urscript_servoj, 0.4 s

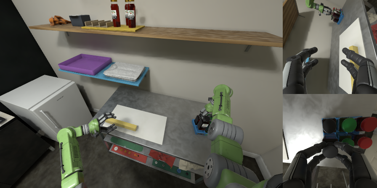R joints 32 46 28 25 41 -122 111, 588 -514 182, -2 -1 -100, -18 -98 1, 19, tips 19 -16 146, 18 19 145, -18 21 146, -18 -19 146. L joints 30 -21 61 56 115 -113 -31, 535 171 242, 47 -86 -22, -34 6 -94, 64, tips 19 40 147, 18 -40 146, -18 -40 146, -18 40 146. Torso joints 774. Base. Camera 120 -4 831, 76 -2 -65, -3 -100 0
servoj([0.5521, 0.7966, 0.4852, 0.4281, 0.7212, -2.1328, 1.9344]) # right
rq_move(217) # right
set_thumb([0.019, -0.016, 0.146]) # right
set_index([0.018, 0.019, 0.145]) # right
set_middle([-0.018, 0.021, 0.146]) # right
set_ring([-0.018, -0.019, 0.146]) # right
servoj([0.5151, -0.3587, 1.0659, 0.9803, 2.0024, -1.9714, -0.5455]) # left
rq_move(125) # left
set_thumb([0.019, 0.040, 0.147]) # left
set_index([0.018, -0.040, 0.146]) # left
set_middle([-0.018, -0.040, 0.146]) # left
set_ring([-0.018, 0.040, 0.146]) # left
set_torso([0.774])
set_base([0.000, 0.000, 0.0000])

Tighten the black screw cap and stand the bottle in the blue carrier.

servoj([0.5569, 0.7853, 0.4457, 0.4456, 0.6963, -2.0801, 1.8572]) # right
rq_move(247) # right
set_thumb([0.017, 0.004, 0.136]) # right
set_index([0.022, -0.008, 0.133]) # right
set_middle([-0.014, -0.011, 0.130]) # right
set_ring([-0.014, 0.010, 0.131]) # right
servoj([0.5156, -0.3593, 1.0672, 0.9817, 2.0022, -1.9720, -0.5429]) # left
set_thumb([0.019, 0.040, 0.146]) # left
